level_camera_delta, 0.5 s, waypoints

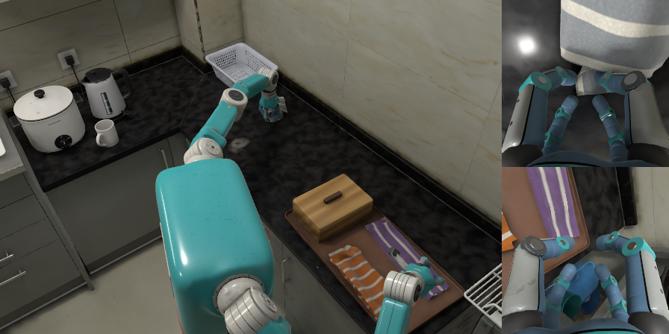R 399 1098 692, 53 64 55, 83 -26 -49, 36, tips 0 -25 123, 24 0 123, 0 25 123, -25 0 123. L 2 1234 1616, 2 100 7, 45 -7 89, 30, tips 0 22 123, 21 0 123, 0 -22 123, -21 0 123. Base. Camera 1259, -5 69 72, 100 7 0

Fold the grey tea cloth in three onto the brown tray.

R500500500500500500501t500500500i500500500m500500500r500500500 L500511501500500500499t500500500i500500500m500500500r500500500 B500500499
